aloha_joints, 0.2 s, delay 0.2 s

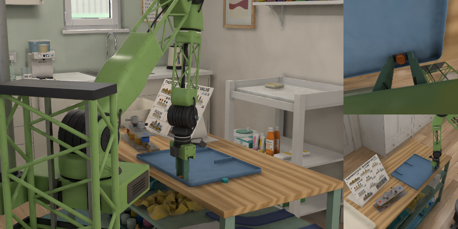R joints 10 48 140 0 -8 29, 575 -94 8, 0 0 -100, -63 -78 0, 34. Torso joints 726. Base. Camera -1147 -697 628, 92 34 -20, 35 -94 0
[0.181, 0.840, 2.448, -0.008, -0.146, 0.503, 0.33, 0.726, 0.000, 0.000, 0.000]

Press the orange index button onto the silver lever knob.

[0.181, 0.840, 2.448, -0.008, -0.146, 0.503, 0.14, 0.726, 0.000, 0.000, 0.000]
